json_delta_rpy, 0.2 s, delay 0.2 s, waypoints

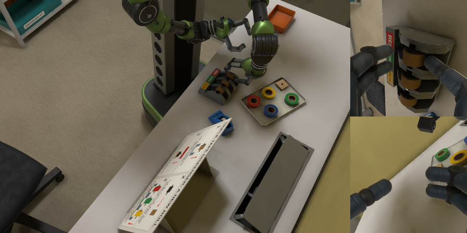R 289 46 143, 96 29 -2, 22 -77 -60, 38, tips 0 -28 129, 12 27 130, -12 27 130. L 343 -77 72, -60 -20 -77, 73 24 -64, 40, tips 0 29 146, 12 -28 146, -12 -28 146. Base. Camera 888 -790 1127, -42 33 -85, 61 79 0

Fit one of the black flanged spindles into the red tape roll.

{"right": {"position": {"x": -0.2, "y": 0.0, "z": -0.1}, "rotation": {"roll": 0.0, "pitch": -0.1, "yaw": 0.0}, "thumb": {"thumb_x": 0.0, "thumb_y": -0.1, "thumb_z": -0.3}, "index": {"index_x": 0.0, "index_y": 0.6, "index_z": -0.4}, "middle": {"middle_x": 0.0, "middle_y": 0.6, "middle_z": -0.4}}, "left": {"position": {"x": -5.9, "y": -2.5, "z": -21.2}, "rotation": {"roll": 0.0, "pitch": -0.4, "yaw": 0.5}, "grip": 0.23, "thumb": {"thumb_x": 0.0, "thumb_y": -9.0, "thumb_z": 0.0}, "index": {"index_x": 0.0, "index_y": 8.0, "index_z": 0.0}, "middle": {"middle_x": 0.0, "middle_y": 8.0, "middle_z": 0.0}}, "base": {"forward": 0.8, "left": 0.2, "turn_left": 0.0}}
